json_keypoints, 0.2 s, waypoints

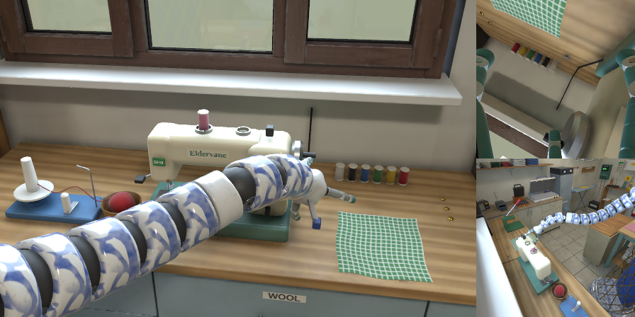R 1026 -60 163, 73 31 -60, -43 90 -6, 142, tips 0 -82 146, 71 41 147, -74 41 145. Camera 293 -733 796, 51 71 -48, 81 -59 -1
{"arm": {"points": [937.7, -97.5, 235.8, 1060.6, -132.7, 167.8, 990.5, 13.2, 158.8], "thumb": [0.0, -82.2, 146.4], "index": [71.0, 40.9, 146.5], "middle": [-73.6, 40.6, 145.2]}}

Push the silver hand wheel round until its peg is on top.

{"arm": {"points": [941.4, -93.3, 249.4, 1064.4, -128.4, 181.5, 994.4, 17.5, 172.7], "thumb": [0.0, -82.0, 145.8], "index": [70.3, 40.8, 147.0], "middle": [-76.1, 42.4, 144.3]}}
